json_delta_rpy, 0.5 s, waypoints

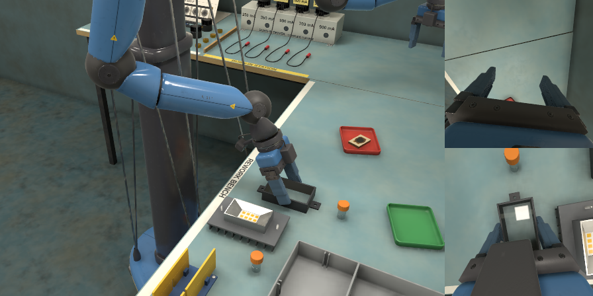R 320 -80 27, 44 5 -90, 13 -99 0, 71. L 457 548 204, 4 2 -100, 96 -28 4, 94. Base. Camera 634 -848 712, -45 69 -57, 83 55 0

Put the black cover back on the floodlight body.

{"right": {"position": {"x": -6.2, "y": -26.5, "z": 39.6}, "rotation": {"roll": 0.2, "pitch": 0.5, "yaw": 0.1}, "grip": 0.65}, "left": {"position": {"x": 0.0, "y": 0.0, "z": 0.4}, "rotation": {"roll": 0.0, "pitch": 0.0, "yaw": -0.5}}, "base": {"forward": 0.1, "left": -0.1, "turn_left": 0.0}}
